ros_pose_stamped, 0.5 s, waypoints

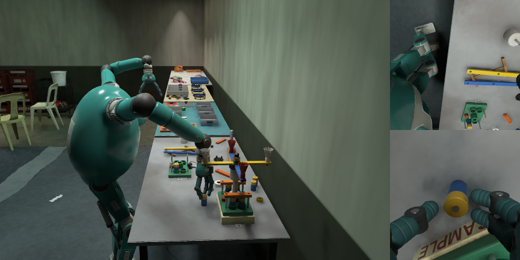R 303 -592 855, -2 -12 -99, 82 57 -9, 33, tips 0 -26 145, 12 24 146, -12 24 147. L 316 347 1133, 1 -20 -98, 97 -25 6, 126, tips 0 75 145, 12 -74 147, -12 -74 147. Base. Camera -191 -1666 1506, 37 88 -29, 92 -38 1
right_pose: {position: {x: 0.3031, y: -0.5922, z: 0.8550}, orientation: {x: 0.462, y: 0.885, z: -0.059, w: 0.020}}
right_gripper: {position: 0.0330}
right_thumb: {thumb_x: 0.0000, thumb_y: -0.0259, thumb_z: 0.1450}
right_index: {index_x: 0.0115, index_y: 0.0241, index_z: 0.1463}
right_middle: {middle_x: -0.0115, middle_y: 0.0243, middle_z: 0.1467}
left_pose: {position: {x: 0.3158, y: 0.3470, z: 1.1329}, orientation: {x: 0.789, y: 0.606, z: -0.058, w: 0.082}}
left_gripper: {position: 0.1261}
left_thumb: {thumb_x: 0.0000, thumb_y: 0.0751, thumb_z: 0.1454}
left_index: {index_x: 0.0115, index_y: -0.0741, index_z: 0.1465}
left_middle: {middle_x: -0.0115, middle_y: -0.0741, middle_z: 0.1465}
base: {forward: 0.0000, left: 0.0000, turn_left: 0.000}

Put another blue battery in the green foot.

right_pose: {position: {x: 0.3036, y: -0.5936, z: 0.8457}, orientation: {x: 0.462, y: 0.885, z: -0.059, w: 0.020}}
right_gripper: {position: 0.0184}
right_thumb: {thumb_x: 0.0000, thumb_y: -0.0184, thumb_z: 0.1450}
right_index: {index_x: 0.0115, index_y: 0.0168, index_z: 0.1463}
right_middle: {middle_x: -0.0115, middle_y: 0.0151, middle_z: 0.1467}
base: {forward: -0.0001, left: -0.0001, turn_left: 0.000}
